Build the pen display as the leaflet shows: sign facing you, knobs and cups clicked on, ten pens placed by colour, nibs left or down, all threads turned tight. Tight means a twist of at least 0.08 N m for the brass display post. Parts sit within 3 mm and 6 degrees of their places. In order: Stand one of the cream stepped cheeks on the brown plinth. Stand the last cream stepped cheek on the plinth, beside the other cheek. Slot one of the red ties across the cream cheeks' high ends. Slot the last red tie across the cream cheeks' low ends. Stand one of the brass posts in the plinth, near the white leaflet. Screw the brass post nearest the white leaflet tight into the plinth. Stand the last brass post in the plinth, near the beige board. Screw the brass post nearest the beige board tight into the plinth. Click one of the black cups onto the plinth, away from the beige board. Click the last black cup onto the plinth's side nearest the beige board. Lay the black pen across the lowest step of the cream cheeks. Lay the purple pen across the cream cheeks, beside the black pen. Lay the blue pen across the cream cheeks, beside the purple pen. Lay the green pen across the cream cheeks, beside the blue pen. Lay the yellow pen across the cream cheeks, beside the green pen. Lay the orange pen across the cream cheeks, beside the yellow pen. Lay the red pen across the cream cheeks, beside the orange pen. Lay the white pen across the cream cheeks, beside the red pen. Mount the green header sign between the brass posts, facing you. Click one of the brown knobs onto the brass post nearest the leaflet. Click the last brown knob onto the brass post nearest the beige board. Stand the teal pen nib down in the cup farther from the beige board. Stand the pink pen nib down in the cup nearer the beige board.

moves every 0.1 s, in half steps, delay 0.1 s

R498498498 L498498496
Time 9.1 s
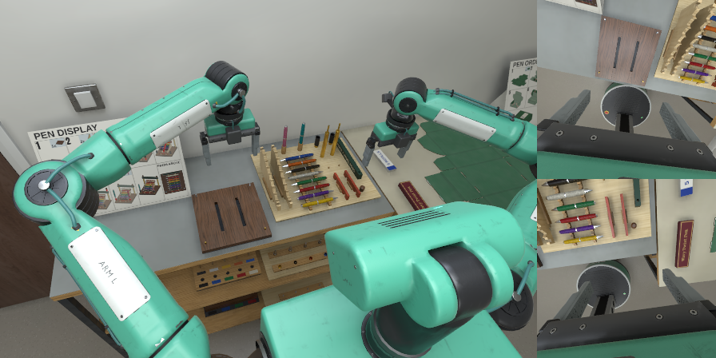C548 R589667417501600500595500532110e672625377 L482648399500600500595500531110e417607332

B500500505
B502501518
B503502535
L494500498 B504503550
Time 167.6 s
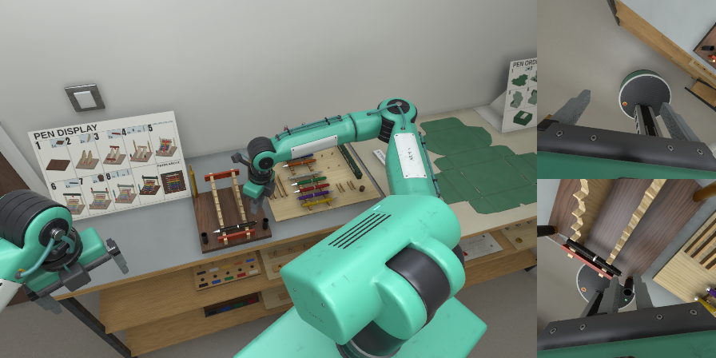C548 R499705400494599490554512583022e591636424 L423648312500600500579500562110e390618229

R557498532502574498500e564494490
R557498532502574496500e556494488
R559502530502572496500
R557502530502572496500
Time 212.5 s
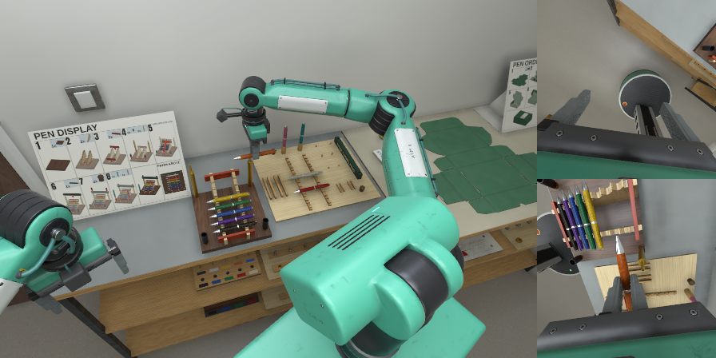C548 R493682431503599490471511595013e584629424 L423648313500600500579500562110e390619229

R424540439
R432550445496500500500
R452558460496500500500e444526496
R471560475e462526497
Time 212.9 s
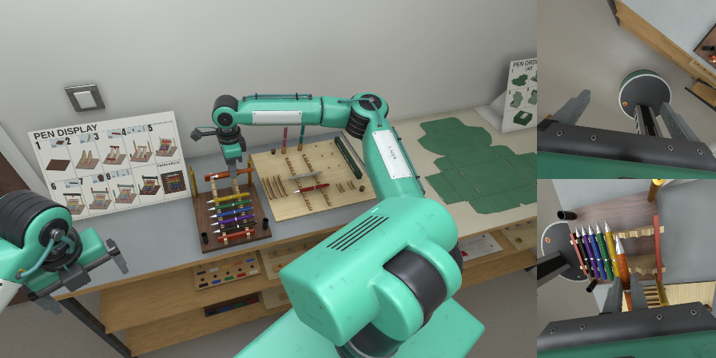C548 R477690418505599486472515595013e568632423 L423648312500600500579500562110e390619229

R490550488e480522499
R500536496
R502518500
hold
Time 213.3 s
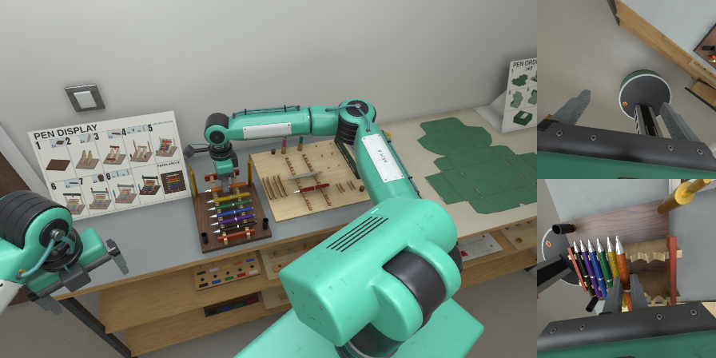C548 R473701415505599485472516595013e563637423 L423648312500600500579500562110e390619229

R502498500
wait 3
R504498500
hold
R504498500
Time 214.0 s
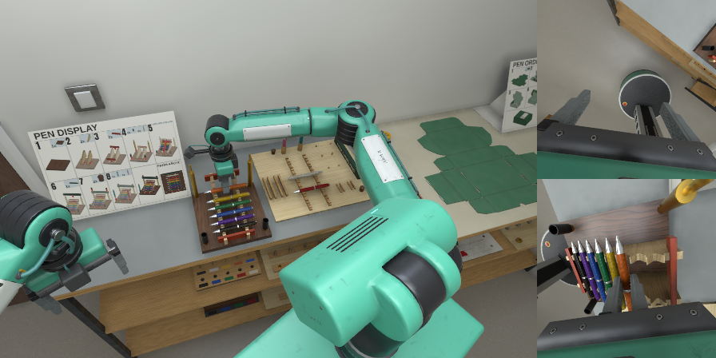C548 R473702415505599485472516595013e563637423 L423648312500600500579500562110e390619229

hold
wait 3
R502500500
R502502500500498500500
hold
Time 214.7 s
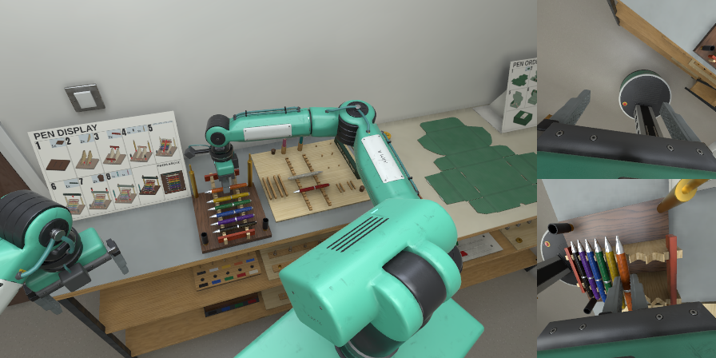C548 R473702415505599485471516595013e564637423 L423648312500600500579500562110e390619229

R502504498
R502506498
R504508498
R502508500
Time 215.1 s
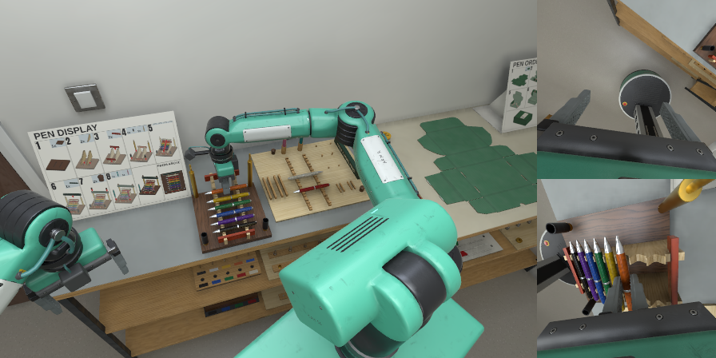C548 R473704415505599485471516594013e563638423 L423648312500600500579500562110e390619229

R502508500
hold
hold
hold
R502498500500500500510
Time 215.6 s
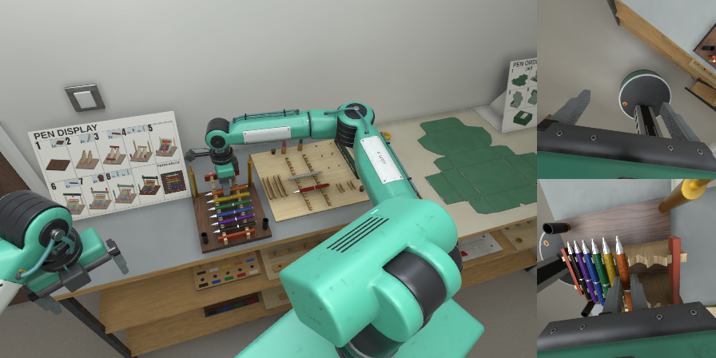C548 R473705415505599485471516594013e563639423 L423648312500600500579500562110e390619229

R502498500500500500505
hold
hold
R504486498
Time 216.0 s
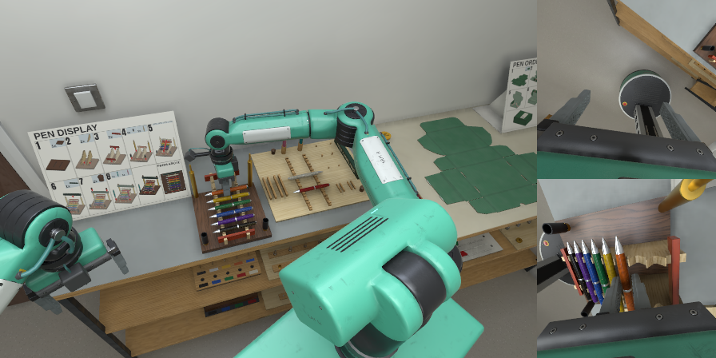C548 R473705415505599485471516594018e563639423 L423648312500600500579500562110e390619229

R504462500
R524454505502500500500
R563466516504500502500e562482508
R597486524504500502504e592490511
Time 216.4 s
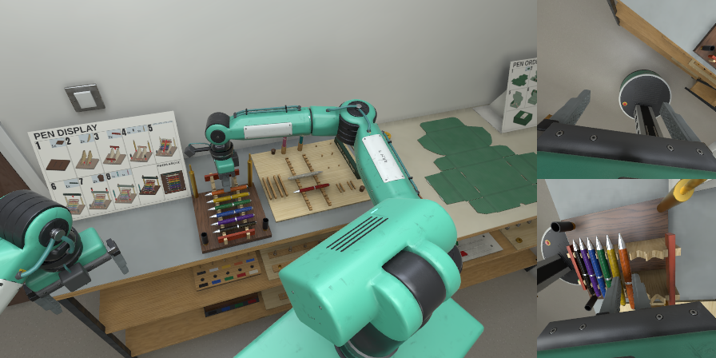C548 R474699415505599486471515594018e565636423 L423648312500600500579500562110e390619229

R611502528506500502500e604496506
R609514528506500502500e604506500
R607518528506500502500e606510494
R607518528506500502500
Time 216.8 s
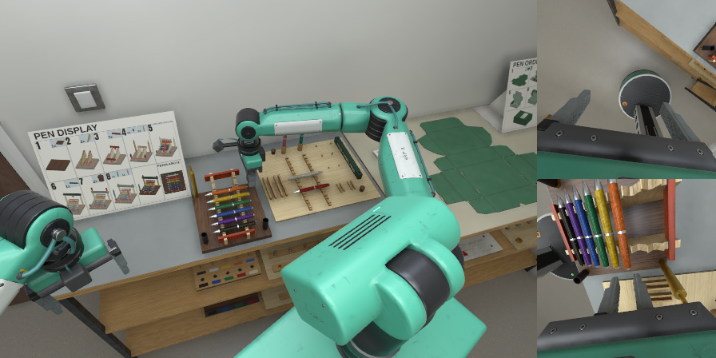C548 R493699420504599489471511595022e587635425 L423648312500600500579500562110e390619229

R607522526506500500500
R607524526506500500500
R605528526506500502500e593516474
R603530526506500502500e595512468
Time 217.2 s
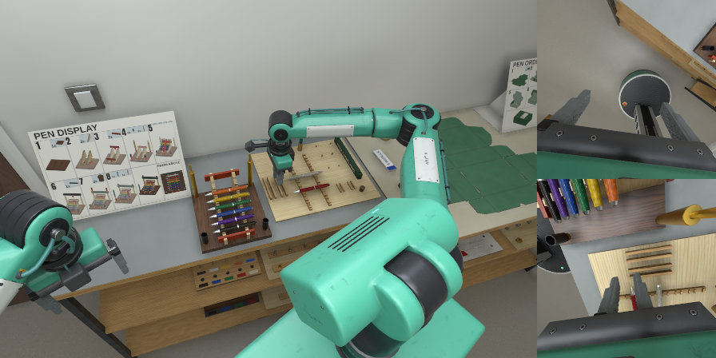C548 R515703427502600494471506595022e609638421 L423648312500600500579500562110e390619229

R603534526506500502500
R593536523
R581536519504500500500
R557536514
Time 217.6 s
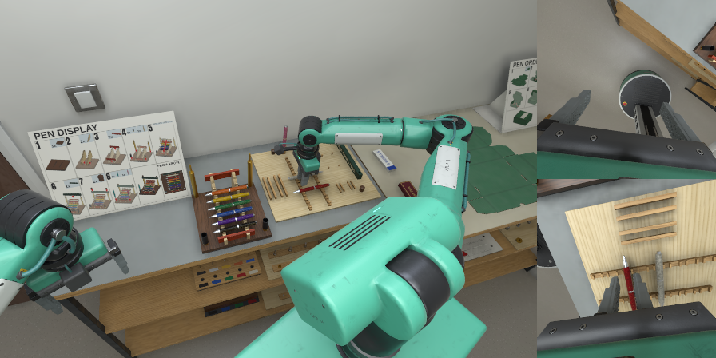C548 R536710432500600498471502596022e628642414 L423648313500600500579500562110e390619229

R530532507
R512522502502502500500
hold
R500500498
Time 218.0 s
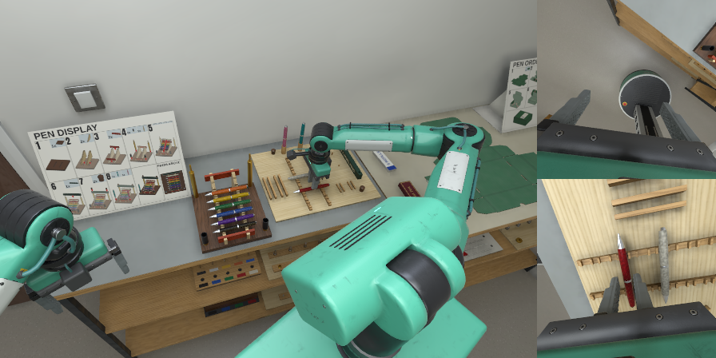C548 R546718435500600499471501596022e634644411 L423648313500600500579500562110e390619229

hold
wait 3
R498498498
hold
R500498496
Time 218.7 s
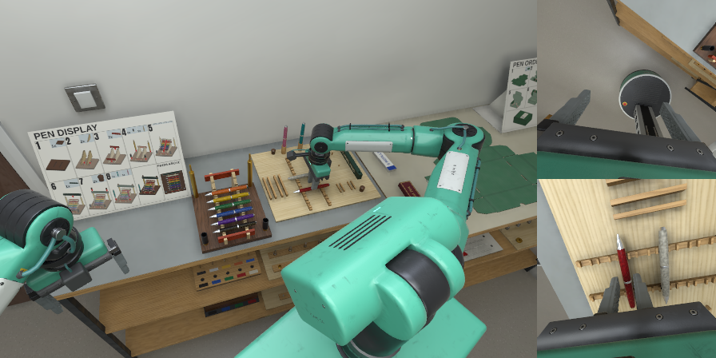C548 R546718435500600500471500596022e634644411 L423648313500600500579500562110e390619229

hold
hold
R502508500
R502520500500498500500
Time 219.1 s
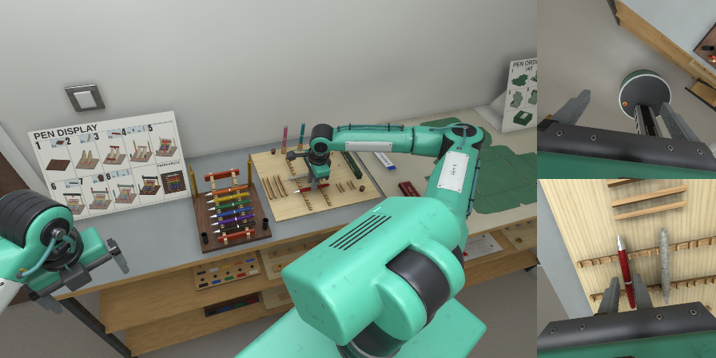C548 R546718435500600500471500596022e634644411 L423648313500600500579500562110e390619229

R502524498
R500522498
R500514498
R500506498
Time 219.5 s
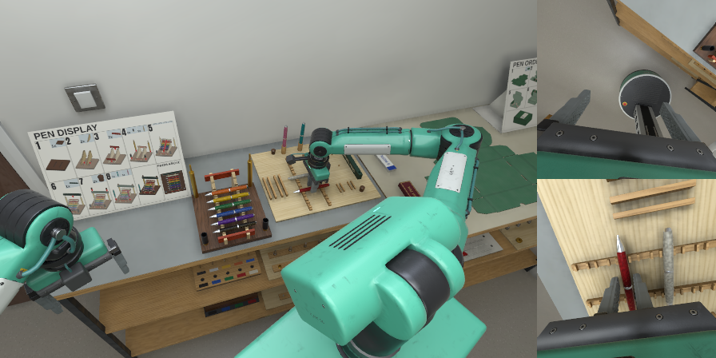C548 R546722435500600500470500596022e634646411 L423648313500600500579500562110e390619229

hold
hold
R502500498500500500487
hold
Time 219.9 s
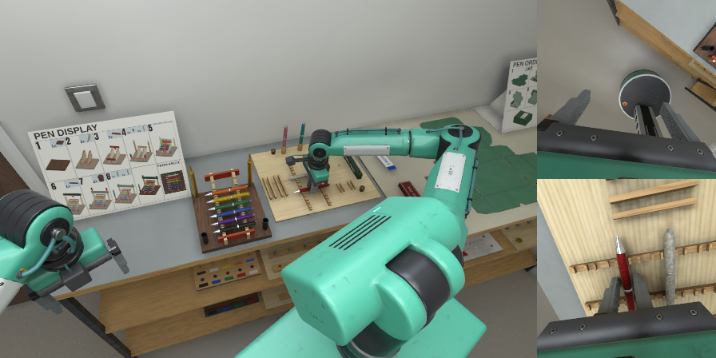C548 R546724435500600500471500596022e634646411 L423648313500600500579500562110e390619229

hold
R500498498
R498484498
R494462498500500500496e494486502
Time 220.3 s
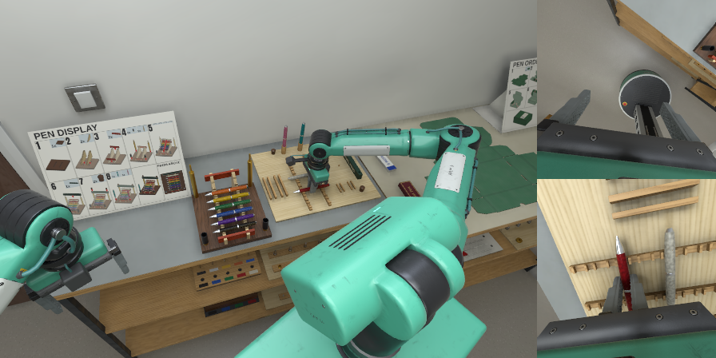C548 R546724435500600500471500596013e634646411 L423648313500600500579500562110e390619229

R474442493498500500504e480480511
R441432486496500500500e451474526
R415434481496500498500e427476537
R401442480494500498500
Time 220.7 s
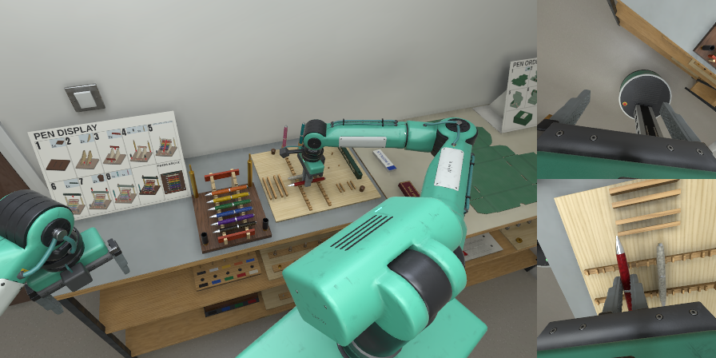C548 R538712434500600498471502596013e629642413 L423648312500600500579500562110e390619229

R397450478494500498500
R395454478494500498500
R395458478494500498500
R393464478494500498500e391480522
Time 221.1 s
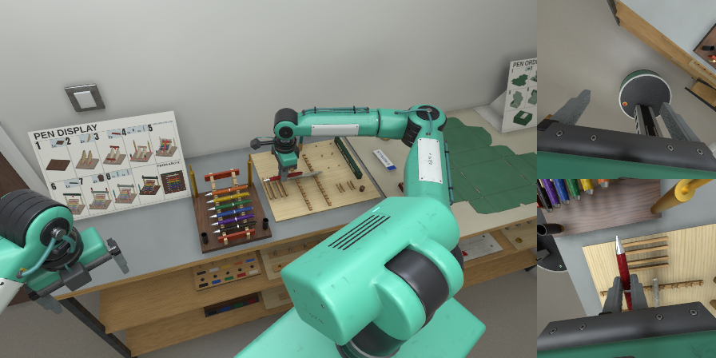C548 R519703430502600494471506595013e610638421 L423648313500600500579500562110e390619229

R391468478494502498500e387482516
R389468476494500500500e384486510
R391474476494500500500e388488502
R389478476494500500500
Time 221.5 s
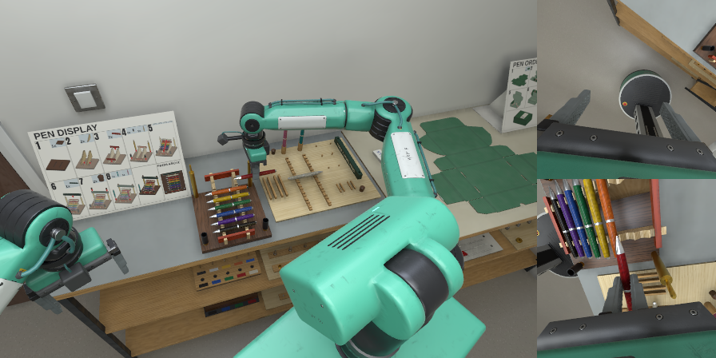C548 R493696425504599489471512595013e587634424 L423648313500600500579500562110e390619229

R401490480496500498500
R415504483496500500500
R446520488
R478528495
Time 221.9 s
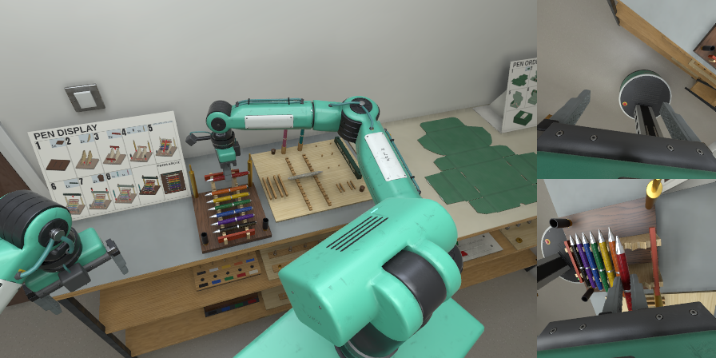C548 R474695421505599485471516595013e565634423 L423648312500600500579500562110e390619229

R498524500
R504514500500500500500
hold
hold
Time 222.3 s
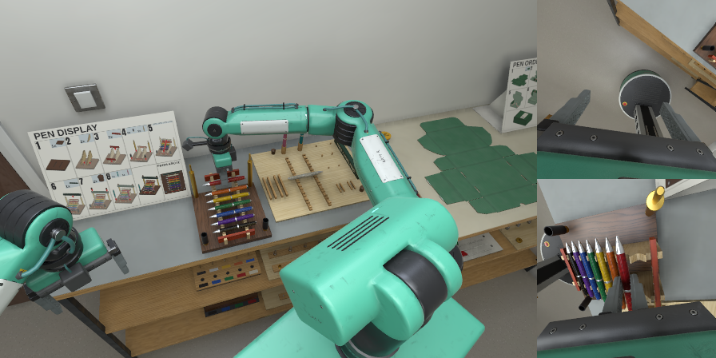C548 R471699420505599485472516595013e562637423 L423648312500600500579500562110e390619229

hold
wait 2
R504498500
R506498500
hold
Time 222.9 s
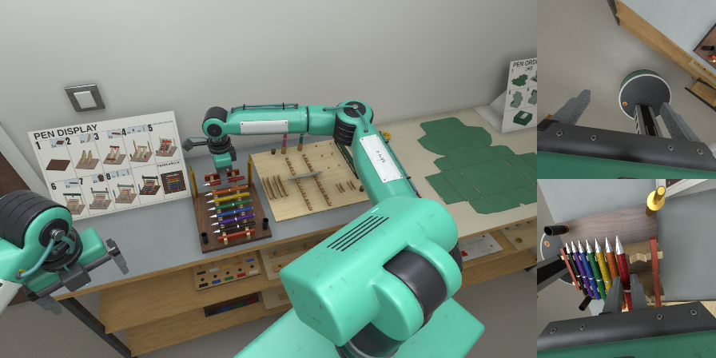C548 R471700420505599485472516595013e562637423 L423648312500600500579500562110e390619229

hold
R502498500
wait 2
R502500500
R502502500500498500500
